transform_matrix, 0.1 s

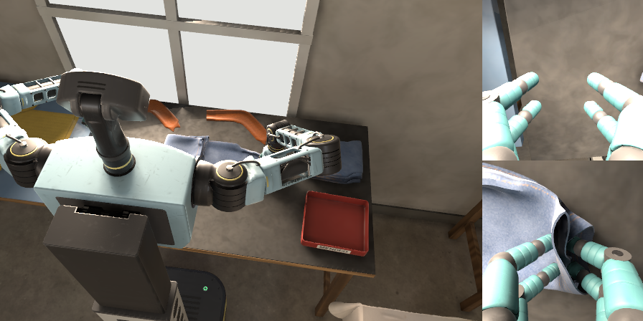R 444 -343 796, 1 4 -100, -1 -100 -4, 1, tips 19 -12 128, 19 5 127, -19 12 131, -19 -9 127. L 483 285 892, 0 -9 -100, 0 -100 9, 51, tips 18 34 131, 19 -33 131, -19 -34 131, -19 34 131. Base. Camera -411 -305 2048, 57 5 -82, 12 -99 2
right matrix: 1.000 -0.008 0.006 0.444 -0.008 -0.999 0.039 -0.343 0.006 -0.039 -0.999 0.796; gripper: 0.001; thumb: 0.019 -0.012 0.128; index: 0.019 0.005 0.127; middle: -0.019 0.012 0.131; ring: -0.019 -0.009 0.127
left matrix: 1.000 -0.002 0.002 0.483 -0.002 -0.996 -0.088 0.285 0.002 0.088 -0.996 0.892; gripper: 0.051; thumb: 0.018 0.034 0.131; index: 0.019 -0.033 0.131; middle: -0.019 -0.034 0.131; ring: -0.019 0.034 0.131
base: 0.000 0.000 0.000

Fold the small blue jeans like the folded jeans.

right matrix: 1.000 -0.008 -0.003 0.444 -0.008 -0.999 0.031 -0.333 -0.004 -0.031 -1.000 0.823; gripper: 0.000; thumb: 0.019 0.010 0.116; index: 0.019 -0.024 0.105; middle: -0.019 -0.027 0.102; ring: -0.019 0.022 0.106
left matrix: 1.000 -0.003 0.002 0.482 -0.002 -0.996 -0.088 0.285 0.002 0.088 -0.996 0.892; gripper: 0.052; index: 0.019 -0.034 0.131
